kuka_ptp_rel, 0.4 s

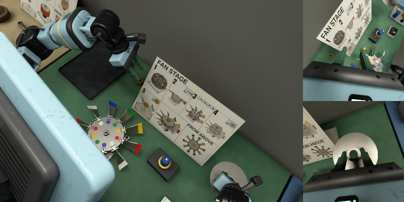R joints 81 54 -46 104 -121 82 31, 599 -333 1022, 55 7 -83, 12 -99 0, 42. L joints 109 42 -59 97 -86 87 -4, 549 158 1164, 27 -47 -84, -86 -50 0, 40. Torso joints 446. Base. Camera 262 -185 1828, 34 30 -89, 78 -62 9

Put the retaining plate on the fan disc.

R: PTP_REL {A1 -0.02, A2 -1.01, A3 0.40, A4 14.50, A5 2.75, A6 4.90, A7 5.47}
R: GRIP(31.5)
L: PTP_REL {A1 0.04, A2 -0.05, A3 -0.01, A4 0.03, A5 -0.02, A6 0.02, A7 0.08}
